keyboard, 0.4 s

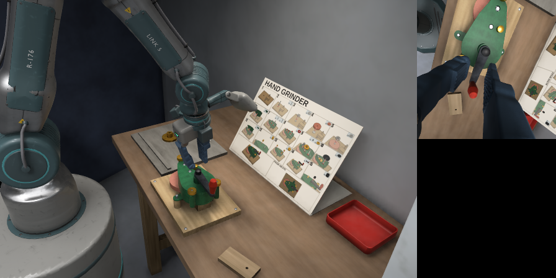R -16 559 785, 7 97 21, 82 -18 54, 27. Base. Camera 759, 0 54 84, 100 -1 0

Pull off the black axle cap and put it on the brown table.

> d4 f49 s11 i2 e5 j1
